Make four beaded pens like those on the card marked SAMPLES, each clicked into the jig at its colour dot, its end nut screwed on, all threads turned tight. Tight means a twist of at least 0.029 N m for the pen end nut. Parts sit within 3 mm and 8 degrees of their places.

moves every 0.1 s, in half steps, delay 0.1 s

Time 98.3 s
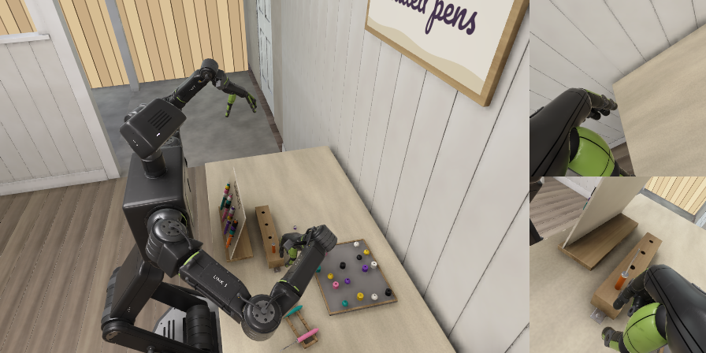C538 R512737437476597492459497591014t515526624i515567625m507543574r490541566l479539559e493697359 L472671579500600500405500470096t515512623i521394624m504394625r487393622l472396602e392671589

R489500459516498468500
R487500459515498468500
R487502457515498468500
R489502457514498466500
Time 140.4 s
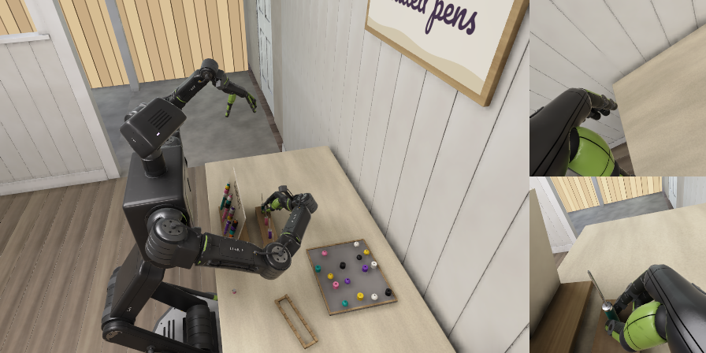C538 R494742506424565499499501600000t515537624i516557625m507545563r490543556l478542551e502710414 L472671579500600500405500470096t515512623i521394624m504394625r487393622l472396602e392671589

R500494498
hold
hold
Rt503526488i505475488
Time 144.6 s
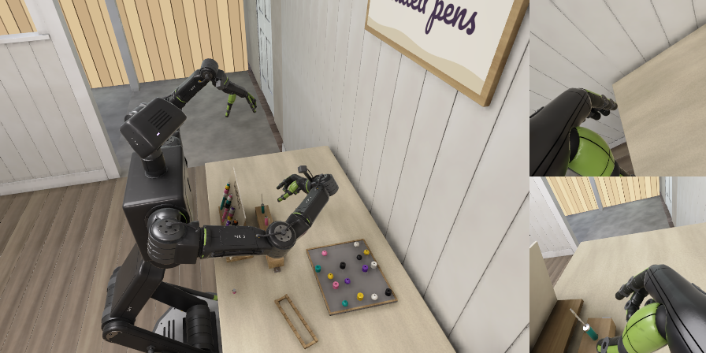C538 R511721507424565498498500600051t515507626i516590628m505555607r490540566l478539560e506696422 L472671579500600500405500470096t515512623i521394624m504394625r487393622l472396602e392671589

Ri505508498m502526502
Rm502513499
hold
R500496496t500514501i501486501m501489500
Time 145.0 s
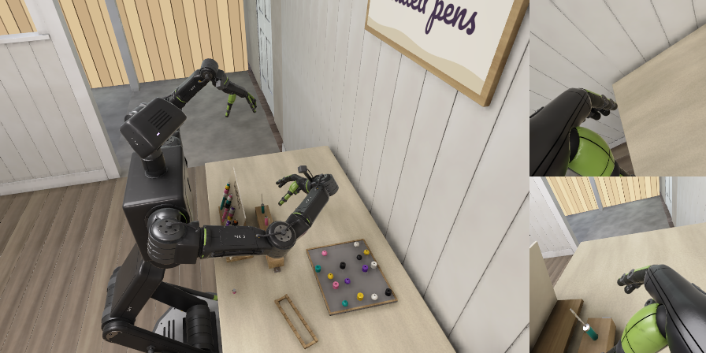C538 R511721507424565498498500600096t515488623i523606624m506603625r490540566l478539560e506696422 L472671579500600500405500470096t515512623i521394624m504394625r487393622l472396602e392671589

R503488490t500517501i500484501
R509484475500500496500t500515501i500486500m500488500
R519490452501500488500t500512500i500488500m500488500
R526498429500500480500t500514500i500487500m500488500
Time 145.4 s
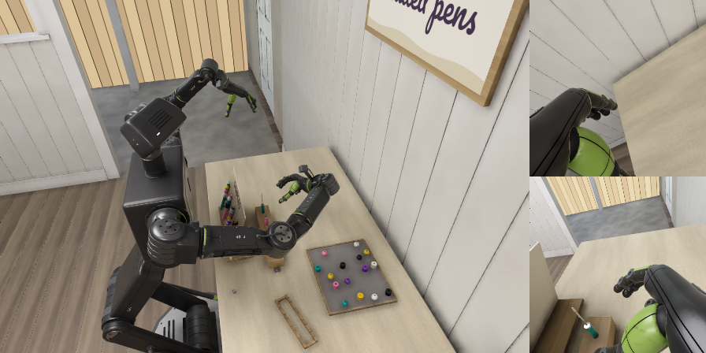C538 R512720505425566498498501600073t515503624i524591625m507593625r490540566l478539560e507695420 L472672579500600500405500470096t515512623i521394624m504394625r487393622l472396602e392671589

R532508412501500470500t500514500i500487500m500488500
R535514403502500464500t500511500i500488500m500488500e502502411
R535520403502500464500t500509500i500490500m500488500
R536524405500500464500t500507500i500495500m500490500
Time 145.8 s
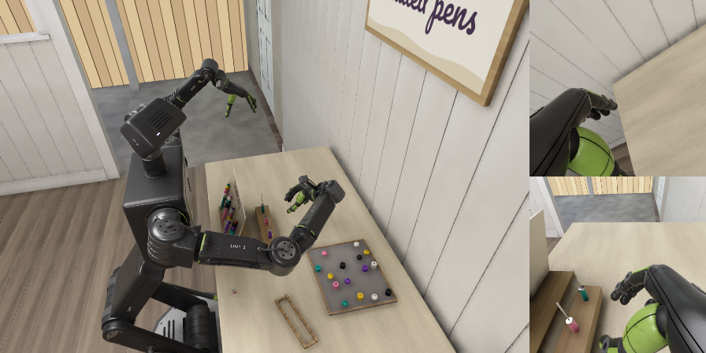C538 R520722487440580499499500600045t515518624i524576625m506579625r490540566l478539560e509694402 L472671579500600500405500470096t515512623i521394624m504394625r487393622l472396602e392671589

R536526405500498462500t500502500i500496500m500495500
R534526406500498462500t500499500i500499500m499500500
R534528406500500464500t500503499i500496499m500498499r500500499l500500499
R534532406502500464500t500501500i500499500m500499500r499500500
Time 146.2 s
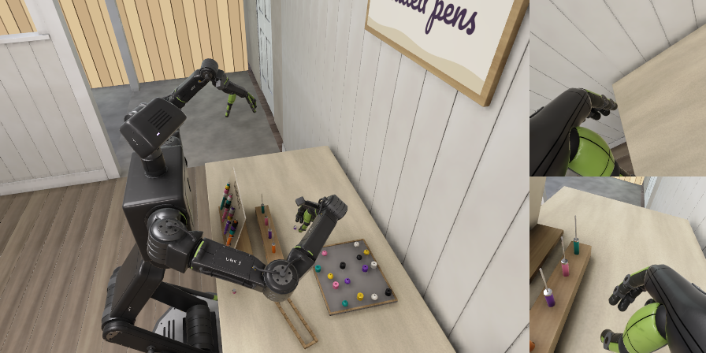C538 R529728467465594499499500600032t515523624i524569625m506570625r490540566l478539560e505694383 L472671579500600500405500470096t515512623i521394624m504394625r487393622l472396602e392671589

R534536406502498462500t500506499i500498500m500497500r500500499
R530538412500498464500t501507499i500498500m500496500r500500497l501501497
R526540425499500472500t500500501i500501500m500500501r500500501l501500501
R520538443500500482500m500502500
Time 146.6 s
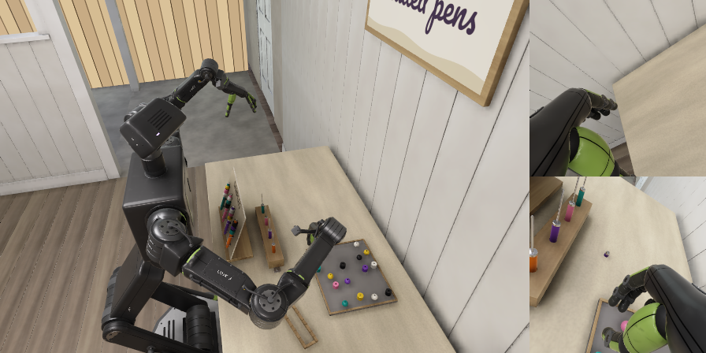C538 R538737447492600500498499600025t515528624i524567625m506567625r490540565l478539558e498695366 L472671579500600500405500470096t515512623i521394624m504394625r487393622l472396602e392671589

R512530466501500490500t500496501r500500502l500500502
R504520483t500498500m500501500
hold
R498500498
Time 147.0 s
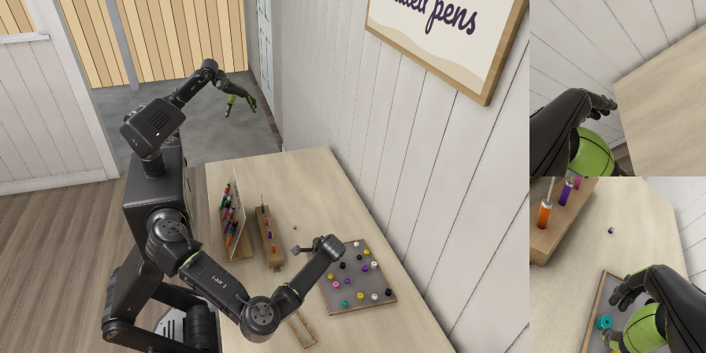C538 R542744439501600501498499600029t515525625i524569625m506569625r490540566l479539560e494697360 L472671579500600500405500470096t515512623i521394624m504394625r487393622l472396602e392671589

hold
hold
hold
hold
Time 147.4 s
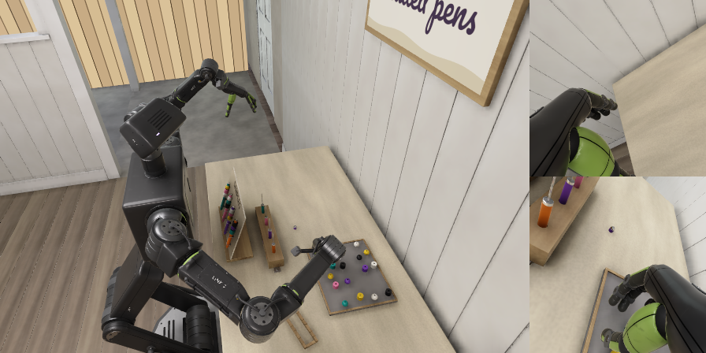C538 R541744439501600501498499600029t515525625i524569625m506569625r490540566l479539560e493697360 L472671579500600500405500470096t515512623i521394624m504394625r487393622l472396602e392671589

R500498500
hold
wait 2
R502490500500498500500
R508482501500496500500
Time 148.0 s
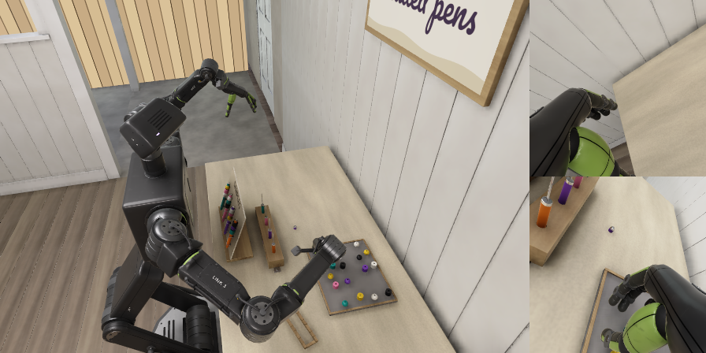C538 R542744440501600501498499600029t515525625i524569625m506569625r490540566l479539560e494697360 L472671579500600500405500470096t515512623i521394624m504394625r487393622l472396602e392671589

R527480503500490500500
R543486505500484500500
R551496508500482500500
R547506509500482500500
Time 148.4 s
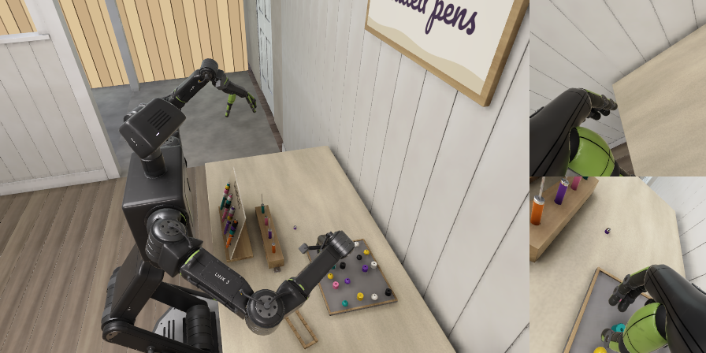C538 R547741441501600501491499600030t515525625i524569625m506569625r490540566l479539560e498696366 L472671579500600500405500470096t515512623i521394624m504394625r487393622l472396602e392671589

R531512505500486500500
R512514501
R502510498500498498500
hold
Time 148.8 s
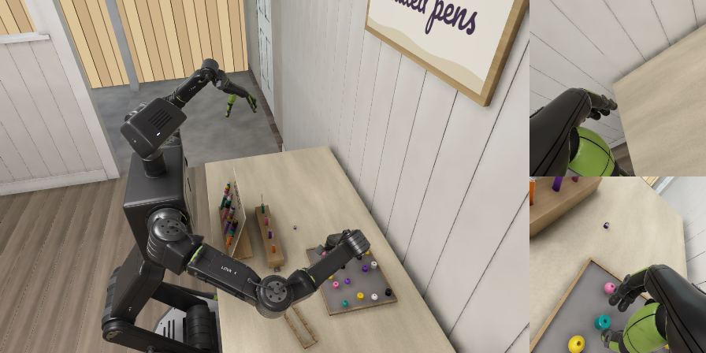C538 R555743442500600501481499598030t515525625i524569625m506569625r490540566l479539560e502696375 L472672579500600500405500470096t515512623i521394624m504394625r487393622l472396602e392671589

hold
hold
R500504500
R500512500
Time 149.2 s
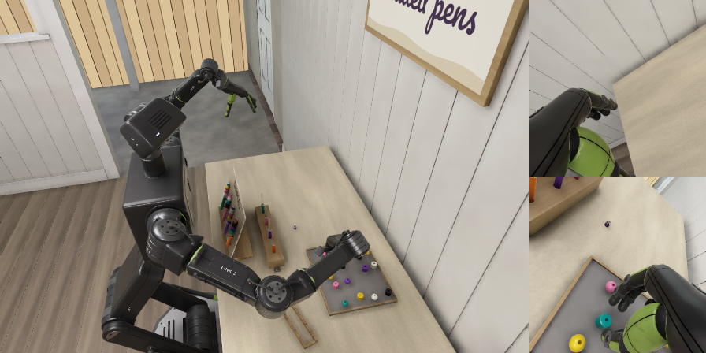C538 R555744442501600501481500598030t515525625i524569625m506569625r490540566l479539560e502697375 L472671579500600500405500470096t515512623i521394624m504394625r487393622l472396602e392671589

R498522498
R498526498
R498522498
R498516498
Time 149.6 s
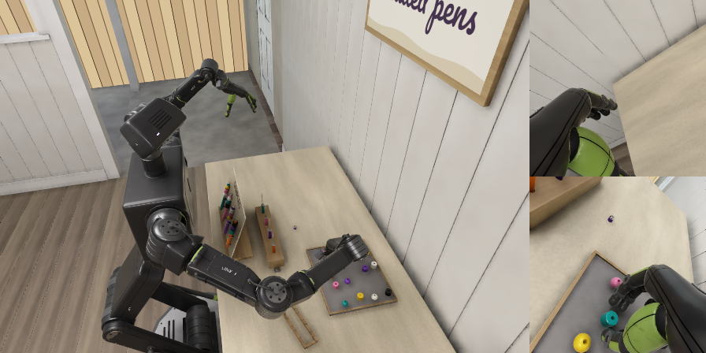C538 R555749442501600501481500598030t515525625i524569625m506569625r490540566l479539560e502698376 L472671579500600500405500470096t515512623i521394624m504394625r487393622l472396602e392671589

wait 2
R500498498
hold
Rt500506500i500496500m500495500
hold
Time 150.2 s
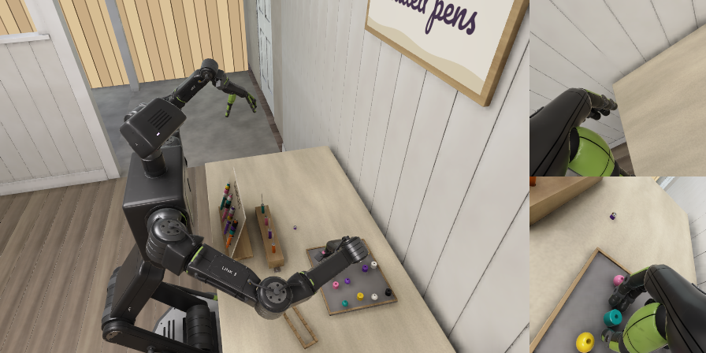C538 R555751442501600501481500598029t515525625i524569625m506569625r490540566l479539560e501699376 L472671579500600500405500470096t515512623i521394624m504394625r487393622l472396602e392671589

Rt500506500i500496500m500495500
Rt500505500i500496500m500495500
Rt500505500i500496500m500495500
Rt500505500i500496500m500495500
